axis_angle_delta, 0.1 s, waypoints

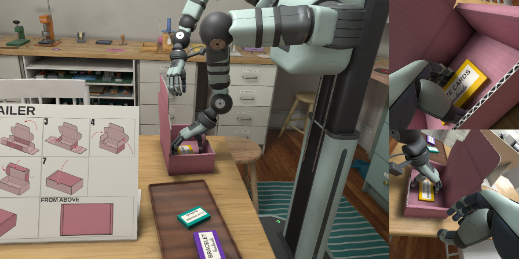R 424 -145 907, -23 13 -96, 51 86 0, 27, tips 13 20 104, 18 59 105, 3 59 105, -11 59 102. L 406 40 755, -1 0 -100, -100 -8 1, 74, tips 13 3 104, 18 -84 105, 3 -84 105, -11 -81 102. Base. Camera 514 985 1271, -12 -90 -41, -99 10 6

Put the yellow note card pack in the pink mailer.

right position: 0.0 0.1 0.0; rotation: -0.90 0.42 -0.09 0.1; gripper: 2.6; thumb: 0.0 0.0 0.0; index: -0.1 0.1 0.0; middle: 0.0 0.0 0.0; ring: 0.0 0.0 0.0
left position: -0.1 0.0 1.4; rotation: -0.20 0.40 -0.89 0.5; gripper: 7.3; thumb: 0.0 0.1 0.0; index: 0.0 0.3 0.0; middle: 0.0 -0.2 0.0; ring: 0.0 0.0 0.0
base: 0.0 0.0 0.0
